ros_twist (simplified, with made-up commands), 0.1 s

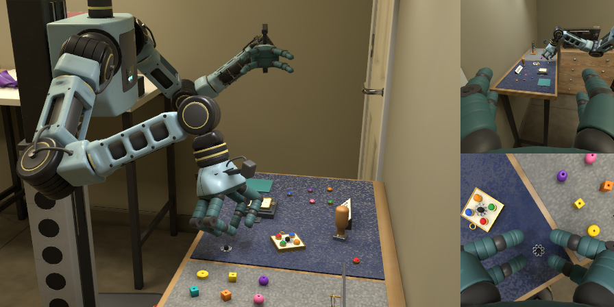R 394 -549 34, 28 -26 -92, -69 -73 0, 26, tips 19 -21 109, 19 21 109, -19 21 109, -19 -21 109. L 482 89 227, -1 -100 -7, -100 2 -4, 112, tips 19 66 131, 19 -66 131, -19 -66 131, -19 66 131. Camera 389 -1342 467, -1 94 -33, 100 1 0

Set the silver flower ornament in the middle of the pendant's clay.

right_twist: {linear: {x: 0.000, y: 0.000, z: 0.000}, angular: {x: 0.00, y: 0.00, z: 0.00}}
right_gripper: {position: 0.026}
right_thumb: {thumb_x: 0.000, thumb_y: 0.000, thumb_z: 0.000}
right_index: {index_x: 0.000, index_y: 0.000, index_z: 0.000}
right_middle: {middle_x: 0.000, middle_y: 0.000, middle_z: 0.000}
right_ring: {ring_x: 0.000, ring_y: 0.000, ring_z: 0.000}
left_twist: {linear: {x: 0.000, y: 0.000, z: 0.000}, angular: {x: 0.00, y: 0.00, z: 0.00}}
left_gripper: {position: 0.112}
left_thumb: {thumb_x: 0.000, thumb_y: 0.000, thumb_z: 0.000}
left_index: {index_x: 0.000, index_y: 0.000, index_z: 0.000}
left_middle: {middle_x: 0.000, middle_y: 0.000, middle_z: 0.000}
left_ring: {ring_x: 0.000, ring_y: 0.000, ring_z: 0.000}
